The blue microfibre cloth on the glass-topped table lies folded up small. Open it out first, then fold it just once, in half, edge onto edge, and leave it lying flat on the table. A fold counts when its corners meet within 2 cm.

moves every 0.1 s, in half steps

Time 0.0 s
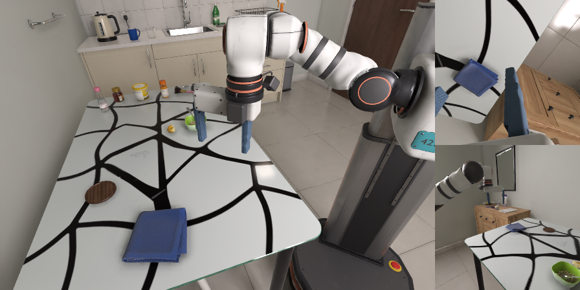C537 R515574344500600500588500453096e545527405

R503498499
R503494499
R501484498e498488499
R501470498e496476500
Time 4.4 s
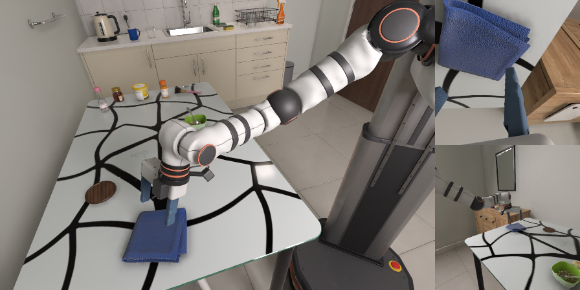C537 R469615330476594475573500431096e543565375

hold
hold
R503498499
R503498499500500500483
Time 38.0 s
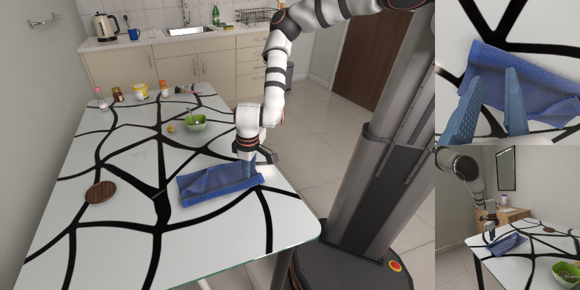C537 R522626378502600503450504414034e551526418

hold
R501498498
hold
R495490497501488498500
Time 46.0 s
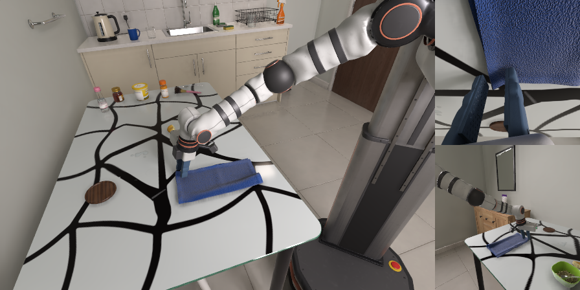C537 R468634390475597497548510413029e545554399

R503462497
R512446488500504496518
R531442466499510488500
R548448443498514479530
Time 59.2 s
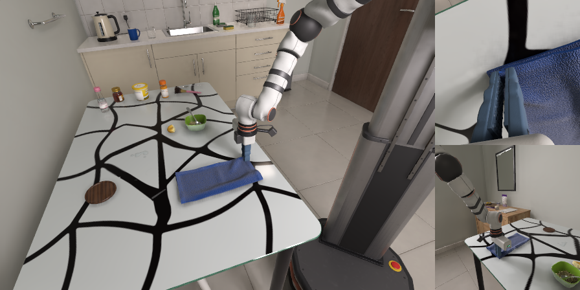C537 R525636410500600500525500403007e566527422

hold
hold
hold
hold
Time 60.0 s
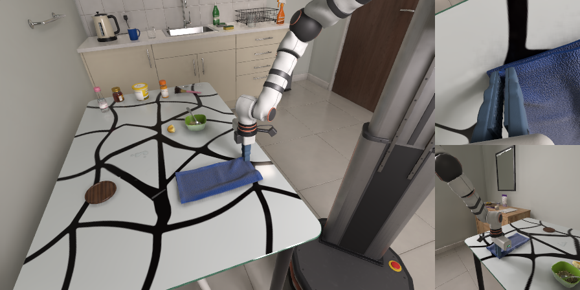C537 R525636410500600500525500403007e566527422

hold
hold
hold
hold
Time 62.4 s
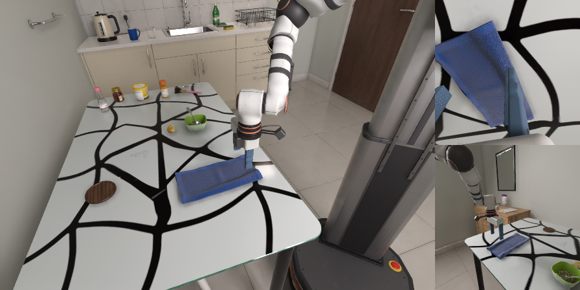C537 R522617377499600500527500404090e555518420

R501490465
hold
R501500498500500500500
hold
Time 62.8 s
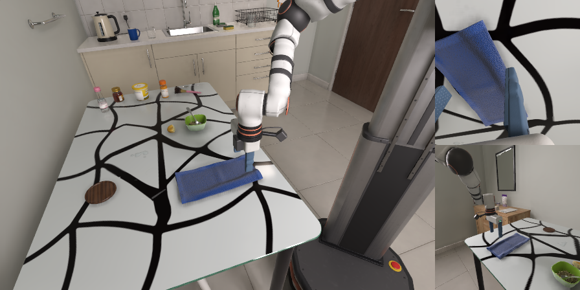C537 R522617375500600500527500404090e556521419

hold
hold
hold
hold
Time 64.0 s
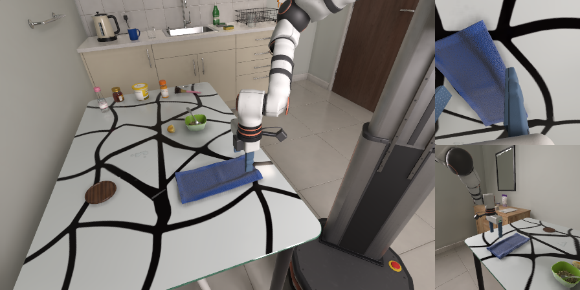C537 R522617375500600500527500404090e556521419

done
